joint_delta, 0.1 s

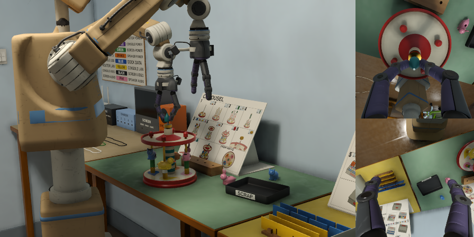R joints 131 8 -107 85 -84 41 73, 389 -128 1160, 0 0 -100, 0 100 0, 126, tips 0 -74 146, 0 74 147. L joints 120 34 -119 111 -71 18 -66, 376 265 1021, 0 0 -100, 65 -76 0, 15, tips 0 15 146, 0 -16 146. Torso joints 551. Base. Camera -28 -1507 1356, 24 95 -18, 97 -25 -3

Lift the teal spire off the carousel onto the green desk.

R500499499499500500499500 L504499501496496506497485t500476488i500533482 B500500500
